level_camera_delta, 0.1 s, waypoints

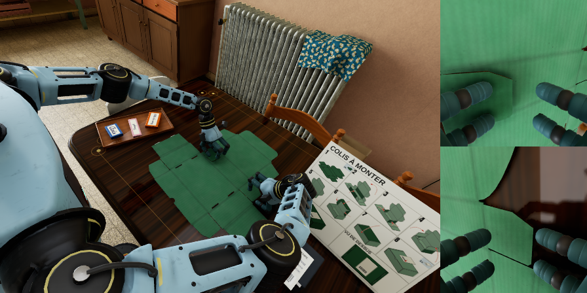R 218 702 445, -37 84 40, 56 54 -62, 39, tips 19 -28 112, 19 28 112, -19 28 112, -19 -28 112. L 77 696 602, 36 85 -39, 57 -53 -63, 39, tips 19 28 112, 19 -27 112, -19 -27 112, -19 27 112. Base. Camera 715, 9 72 69, 99 -13 0

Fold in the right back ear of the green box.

R495506508500500500501t500500499i500501500m500501501r500500500 L500507498498500499507t500500500i500488505m500492504r500500500 B500500500
